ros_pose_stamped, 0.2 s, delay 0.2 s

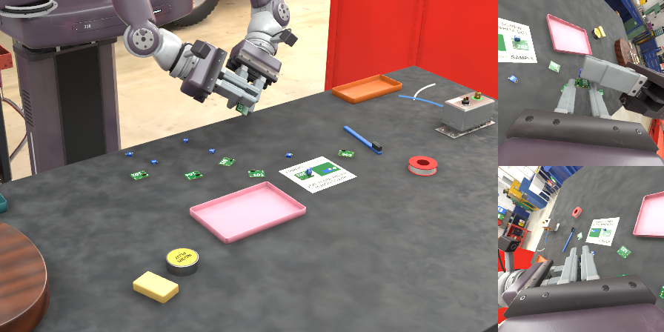R 577 -1 999, 56 67 -48, 42 -73 -53, 9. L 546 3 969, 45 -71 -55, -45 -71 55, 24. Camera 1608 -882 1585, -67 57 -48, 64 77 2
right_pose: {position: {x: 0.5767, y: -0.0013, z: 0.9993}, orientation: {x: -0.856, y: -0.097, z: -0.366, w: 0.352}}
right_gripper: {position: 0.0090}
left_pose: {position: {x: 0.5465, y: 0.0034, z: 0.9692}, orientation: {x: 0.870, y: -0.129, z: 0.311, w: 0.361}}
left_gripper: {position: 0.0239}

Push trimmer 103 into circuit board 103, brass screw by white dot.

right_pose: {position: {x: 0.5736, y: -0.0018, z: 0.9963}, orientation: {x: -0.855, y: -0.096, z: -0.369, w: 0.351}}
right_gripper: {position: 0.0000}
left_pose: {position: {x: 0.5462, y: 0.0032, z: 0.9693}, orientation: {x: 0.870, y: -0.129, z: 0.311, w: 0.361}}
left_gripper: {position: 0.0004}
